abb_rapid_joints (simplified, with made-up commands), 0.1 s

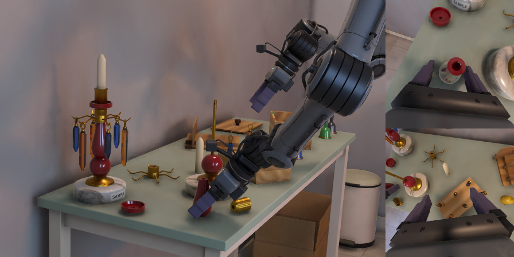R joints 2 37 -30 134 -62 -72 -85, 369 -137 213, 55 15 -82, 26 -97 0, 94. L joints 12 50 -74 101 23 -45 -118, 410 243 21, 66 0 -75, 0 -100 0, 72. Torso joints 627. Base. Camera 21 1584 518, 29 -93 -22, -95 -31 4
T_ROB_R: MoveAbsJ [1.5,37.0,-30.1,134.4,-62.1,-71.9,-84.6], v10, fine, tool0;
T_ROB_R: g_MoveTo 94.0;
T_ROB_L: MoveAbsJ [12.0,49.8,-73.7,101.1,23.4,-44.6,-117.8], v10, fine, tool0;
T_ROB_L: g_MoveTo 72.1;
Set_torso [626.7];
Set_base [0.0,0.0,0.0];

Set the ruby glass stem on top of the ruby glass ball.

T_ROB_L: MoveAbsJ [12.1,49.8,-73.7,101.1,23.2,-44.6,-117.8], v10, fine, tool0;
T_ROB_L: g_MoveTo 41.1;
Set_base [0.0,0.2,0.0];
